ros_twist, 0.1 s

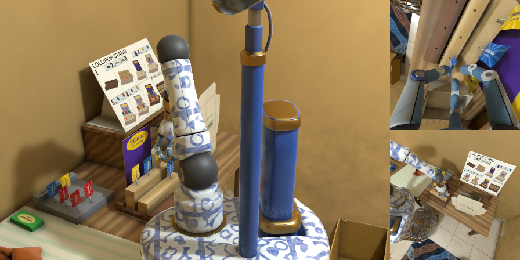R 161 -415 165, 11 -1 -99, 82 -57 9, 26, tips 0 -21 147, 18 10 146, -18 11 147. Base. Camera 152 1219 1038, -5 -90 -43, -100 6 0

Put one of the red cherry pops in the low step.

twist: {linear: {x: 0.104, y: 0.146, z: 0.082}, angular: {x: 0.00, y: 0.00, z: 0.00}}
gripper: {position: 0.025}
thumb: {thumb_x: 0.000, thumb_y: 0.000, thumb_z: 0.000}
index: {index_x: 0.000, index_y: 0.000, index_z: 0.000}
middle: {middle_x: 0.000, middle_y: 0.000, middle_z: 0.000}
cmd_vel: {linear: {x: 0.000, y: 0.000}, angular: {z: 0.00}}
